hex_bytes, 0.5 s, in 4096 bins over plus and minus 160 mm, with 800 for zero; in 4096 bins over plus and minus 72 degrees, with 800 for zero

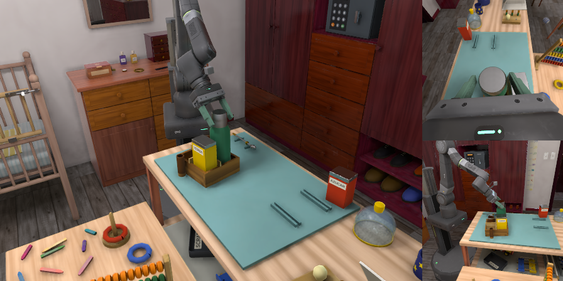R 12 467 1018, 44 71 -55, -78 0 -63, 74. Camera 1468, -2 47 88, 100 4 0

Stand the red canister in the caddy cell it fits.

9417D75877FB81A7FA530
